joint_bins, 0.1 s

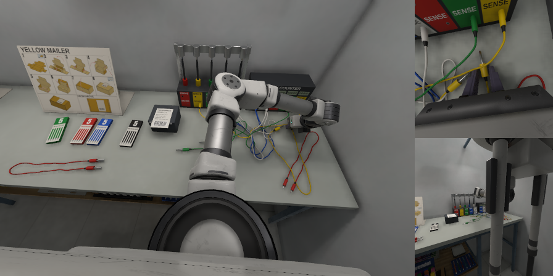R joints -2 95 106 92 116 78 79, 748 -364 15, 49 3 -87, 7 -100 1, 24. Torso joints 603. Base. Head 4 54. Camera 242 5 585, 59 4 -81, 6 -100 0

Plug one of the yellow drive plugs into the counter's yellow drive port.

128 128 128 128 128 128 129 0 128 128 128 128 128 128
